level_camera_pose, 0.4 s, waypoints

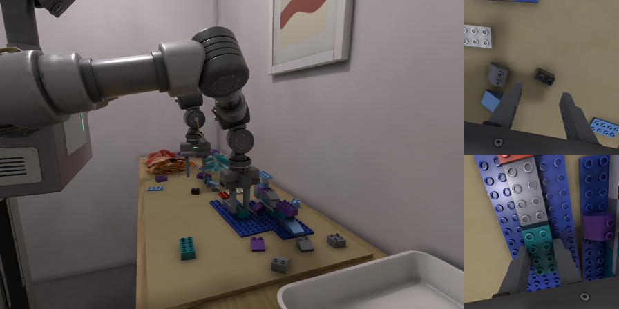R 22 315 719, 0 100 0, 91 0 41, 30. L -139 267 934, 0 100 0, -97 0 -24, 50. Base. Camera 361, 0 20 98, 100 1 0
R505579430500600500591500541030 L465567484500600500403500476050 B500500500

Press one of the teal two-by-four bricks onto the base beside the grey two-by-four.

R505579430500600500591500541000 L464573483500600499400500500050
